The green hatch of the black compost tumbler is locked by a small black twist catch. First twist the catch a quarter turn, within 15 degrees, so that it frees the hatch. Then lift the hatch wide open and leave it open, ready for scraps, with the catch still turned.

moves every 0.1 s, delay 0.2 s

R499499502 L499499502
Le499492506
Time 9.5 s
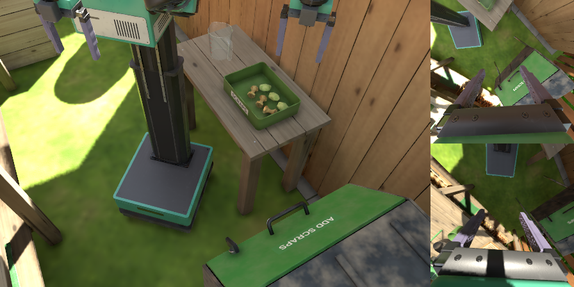C553 R423627406500600500596500473080e358582441 L548632410500600500596500473080e475584407

Le497480516
Le497474523
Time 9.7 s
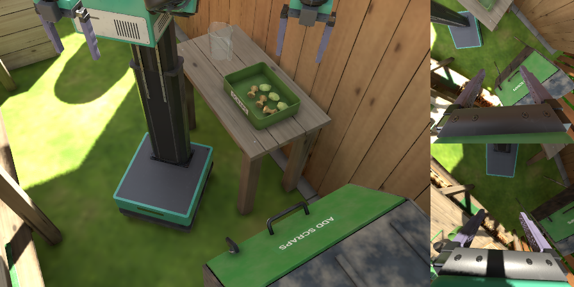C553 R423627406500600500596500473080e358582441 L548632410500600500596500473080e475584407

Le500474526
Le502475528
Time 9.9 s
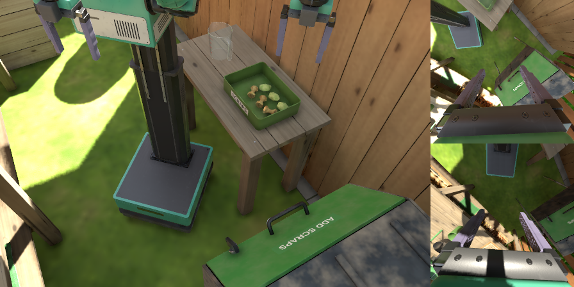C553 R423627406500600500596500473080e358582441 L548632410500600500596500473080e474580410

L499499501e504477529
Le506480529
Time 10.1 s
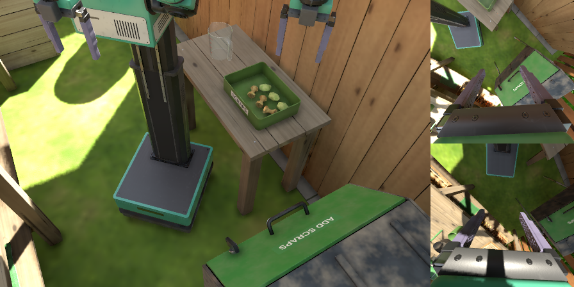C553 R422627407500600500596500473080e358582441 L548632410500600500596500473080e474574416

L499500500500500499460e507483528
L499504496500503497500e502491517
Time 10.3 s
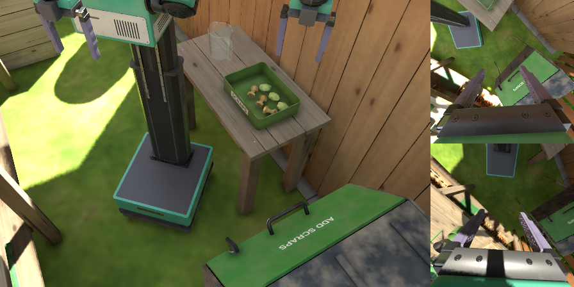C553 R423627407500600500596500473080e358582441 L548632410500600500596500473080e475569422

L498510490499508495500
L495521479500514490500
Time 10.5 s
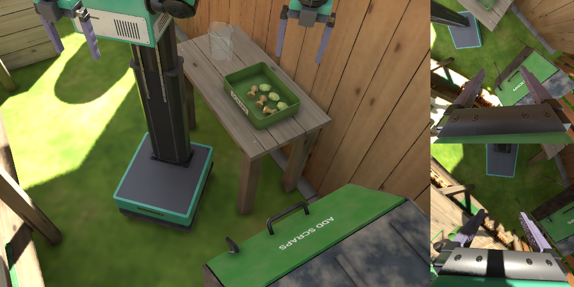C553 R423627407500600500596500473080e358582441 L548632410501600500596499472066e477565429

L492530469501520485500
L489535466502524483500
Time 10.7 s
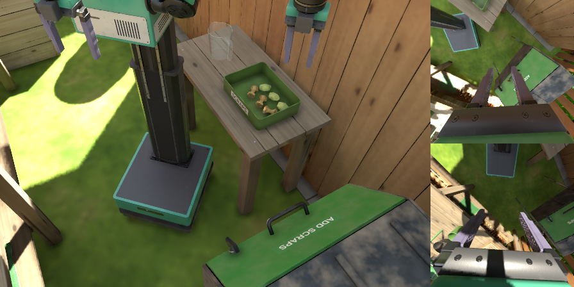C553 R423627407500600500596500473080e358582441 L548634408504600500595496468040e476564430

L487536467503526483500e480505496
L485536470505527484500e484506496
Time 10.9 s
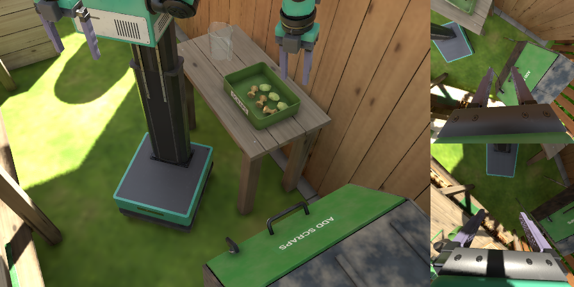C553 R423627406500600500596500473080e358582441 L546643399518598499585484450040e471566428

L483536471506527485500e486508493
L481536472507527486500e488510490
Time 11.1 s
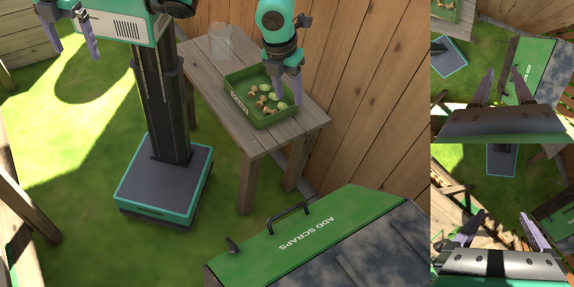C553 R422627406500600500596500473080e358582441 L544649393527596498575478437040e466567427

L479535472508527487500e490511488
L477535473508528487500
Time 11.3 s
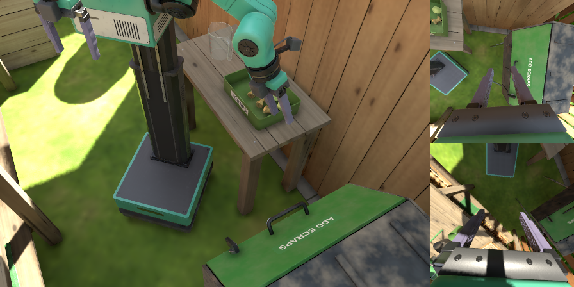C553 R422627407500600500596500473080e358582441 L540657386538593497558474422040e463569425

L476536473509528488500
L476536474509528489500
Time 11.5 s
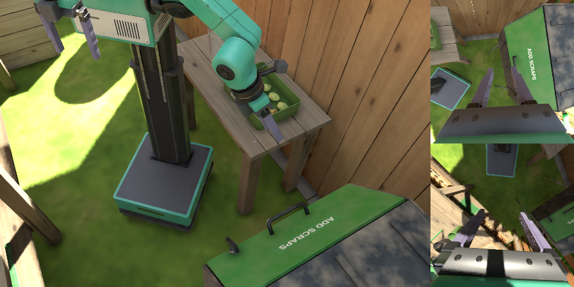C553 R423627407500600500596500473080e358582441 L536665380546589494538475411040e461571423

L475536474508529491500
L475535474507530492500
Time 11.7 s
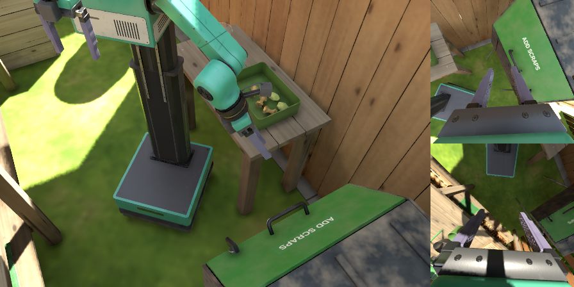C553 R422627406500600500596500473080e358582441 L530676372554584489510481402040e458575419

L476535474507530492500
L478536472506530492500
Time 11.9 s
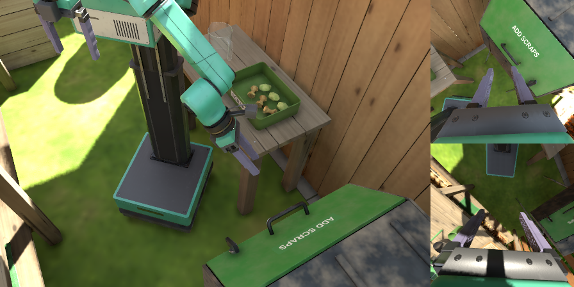C553 R422627406500600500596500473080e358582441 L524684366556581482487487402040e457579415

L479537470504530493500
L480536469502531494500
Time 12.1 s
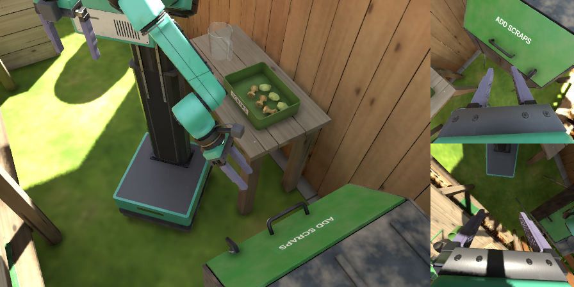C553 R423627407500600500596500473080e358582441 L519691360556578474465494407040e457584411

R500500501 L483535468500531494500e516531479
L488532469497529496500e513533482
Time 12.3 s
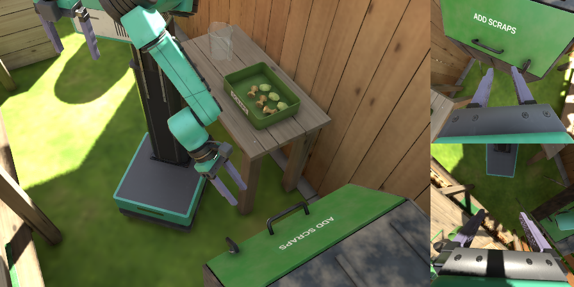C553 R422627407500600500596500473080e358582441 L515700353553576464444499417040e458590407

L491528473496525498500e514531485
L495520481497518499500e514524489
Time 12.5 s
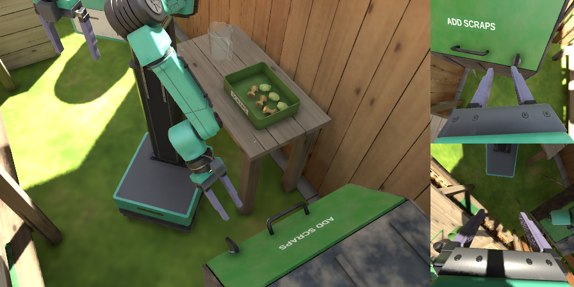C553 R422627406500600500596500473080e358582441 L511708345547574452427502432040e461596402

L498511488497511500500
L500504495498505500500
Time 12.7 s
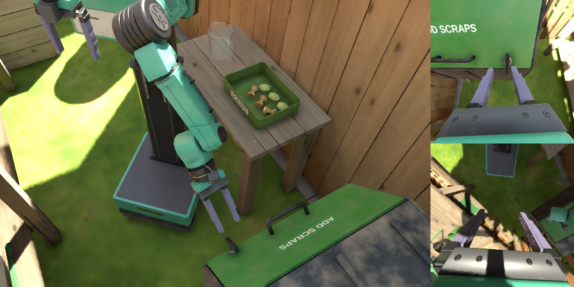C553 R423627406500600500596500473080e358582441 L509713340539572442416501445040e464603399

hold
L500499501
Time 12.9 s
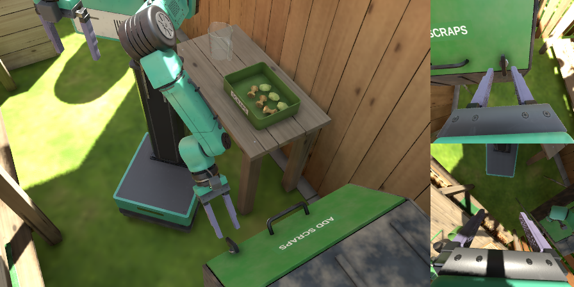C553 R423627406500600500596500473080e358582441 L509715337535571439413500450040e466606398

hold
hold
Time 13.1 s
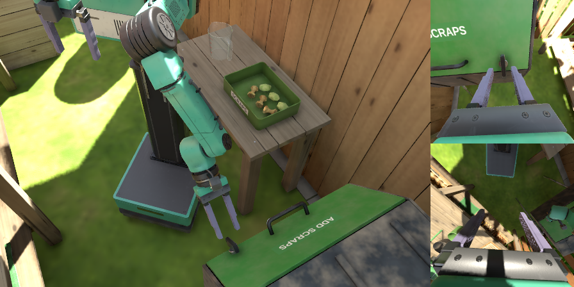C553 R423627406500600500596500473080e358582441 L509716337534571438413500451040e466607397

L501504497
L503510492
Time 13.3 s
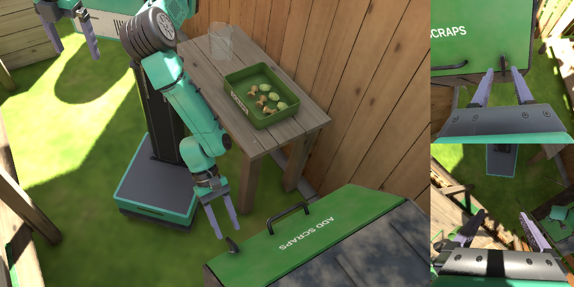C553 R422627406500600500596500473080e358582441 L509716337535571438413500451040e467607397

L504512490
L504511490
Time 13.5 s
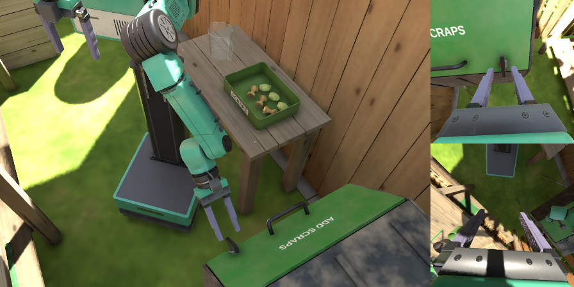C553 R422627407500600500596500473080e358582441 L509717336535571438413500451040e467608397

L503508493
L502504497
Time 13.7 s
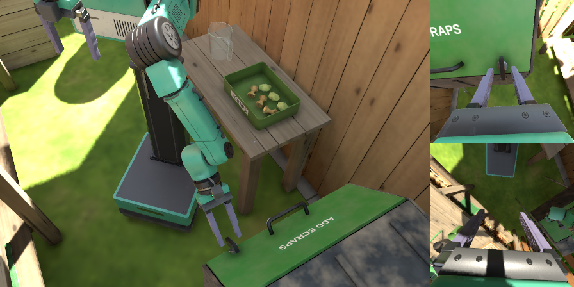C553 R423627406500600500596500473080e358582441 L510720333535571439413500451040e469611396

L501501500
L500499501
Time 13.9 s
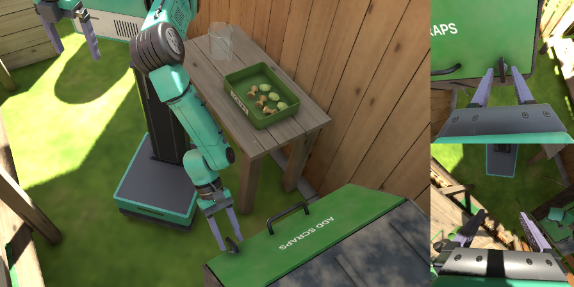C553 R423627406500600500596500473080e358582441 L511722331535571439413500451040e470614396

hold
hold
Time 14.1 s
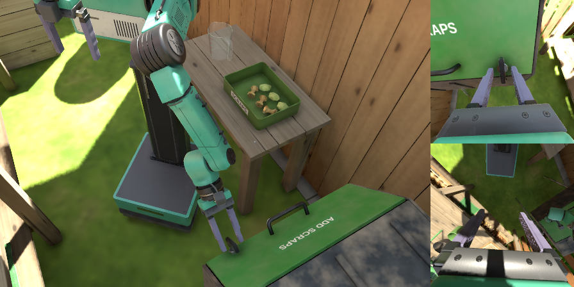C553 R423627406500600500596500473080e358582441 L512723331535571439413500451040e471615396

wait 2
L499498502
L498497502
hold
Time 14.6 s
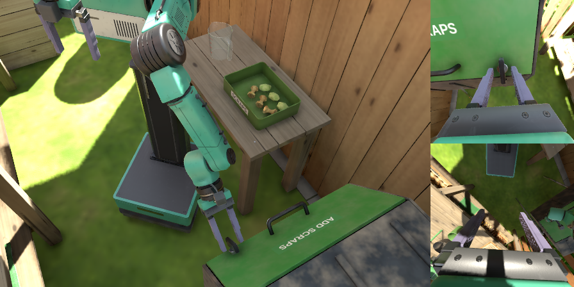C553 R423627406500600500596500473080e358582441 L512723331535571439413500451040e471615396

hold
hold
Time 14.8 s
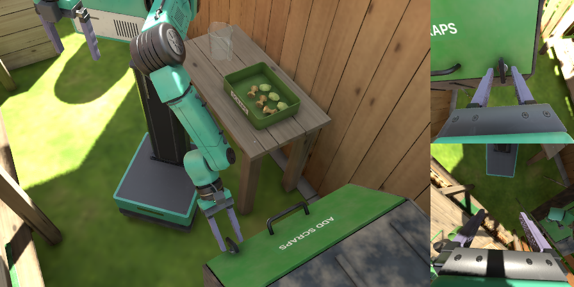C553 R423627406500600500596500473080e358582441 L511722331535571438413500451040e470614396

L500499502500500499460
hold
L500499501
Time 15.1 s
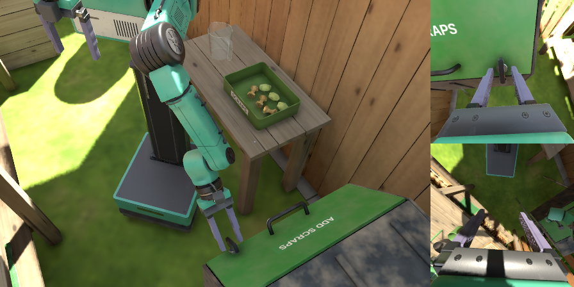C553 R423627406500600500596500473080e358582441 L511722331535571438413500451040e470614396

hold
hold
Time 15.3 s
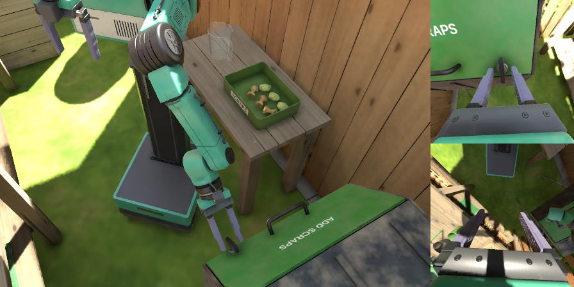C553 R423627406500600500596500473080e358582441 L511722332535571439413501451036e470615396

hold
L499499501499498502500e498502500
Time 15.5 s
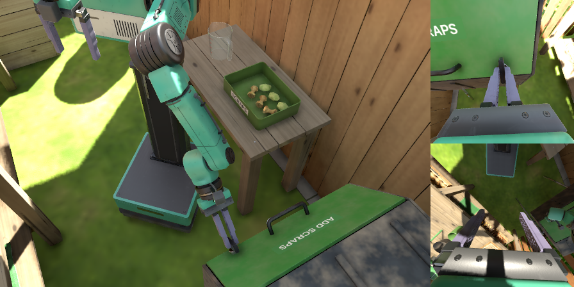C553 R423627407500600500596500473080e358582441 L511722332535571438413500451011e470615396

L500500501496493507500e497504500
L500500501492483514500e500502500
